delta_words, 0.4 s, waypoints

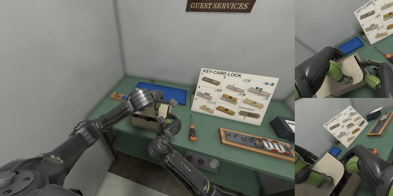R 115 477 395, -15 37 92, 99 0 16, 1, tips 14 37 124, 23 54 125, 6 52 125, -10 43 56, -22 42 51. L 62 413 410, 20 96 19, -26 24 -93, 82, tips 15 2 124, 21 -94 125, 4 -94 125, -12 -95 122, -28 -96 107. Base. Head 18 41. Camera 1452, 0 66 75, 100 0 0

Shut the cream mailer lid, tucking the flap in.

R right 2 up 2 near 4 tipnear 1 open 12t500492500i501508500m500509500r500500501l500500500 L left 1 up 1 tipaway 0 close 1t500499500i500500500m500500500r500500500l500500500 B501500500 E499500
